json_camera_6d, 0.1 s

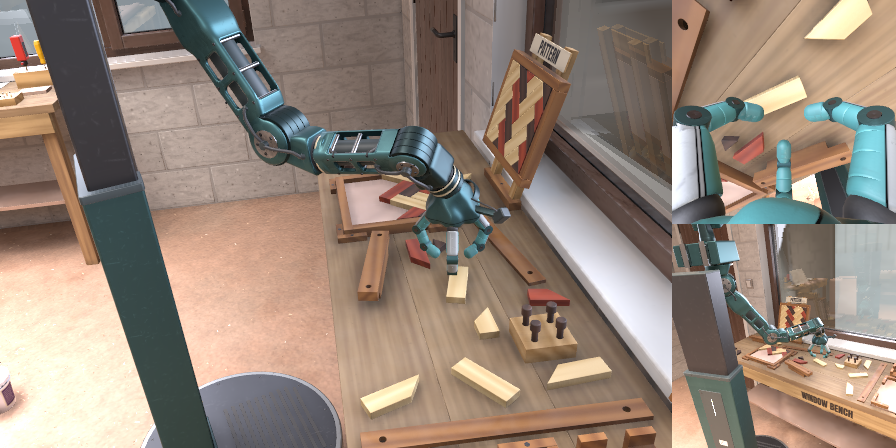R 209 68 1109, 9 87 49, -93 25 -27, 51, tips 0 -34 138, 29 17 139, -29 17 139. Base. Camera 1479, -10 -87 -48
{"arm": {"position": [0.209, 0.068, 1.109], "rotation": [0.356, 0.431, -0.829, -0.930, 0.247, -0.271], "gripper": 0.051, "thumb": [0.000, -0.034, 0.138], "index": [0.029, 0.017, 0.139], "middle": [-0.029, 0.017, 0.139]}, "base": [0.000, 0.000, 0.000]}

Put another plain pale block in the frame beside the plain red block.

{"arm": {"position": [0.216, 0.093, 1.105], "rotation": [0.289, 0.437, -0.852, -0.953, 0.219, -0.211], "gripper": 0.050, "thumb": [0.000, -0.034, 0.139], "index": [0.029, 0.017, 0.139], "middle": [-0.029, 0.017, 0.139]}, "base": [0.000, 0.000, 0.000]}
